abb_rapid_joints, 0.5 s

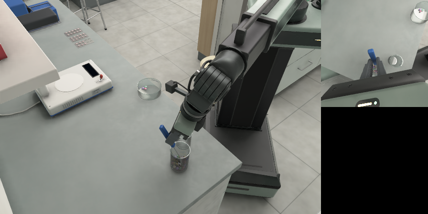R joints 27 140 -20 -85 76, 618 -389 138, -8 -35 -93, -98 22 0, 15. Torso joints 757. Camera 1092 -348 767, -68 -11 -72, -14 99 -1
MoveAbsJ [27.0,139.7,-20.3,-84.8,76.5], vmax, fine, tool0;
g_MoveTo 14.6;
Set_torso [757.3];

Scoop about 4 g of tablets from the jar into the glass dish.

MoveAbsJ [28.9,145.6,-16.2,-85.3,74.3], vmax, fine, tool0;
g_MoveTo 0.0;
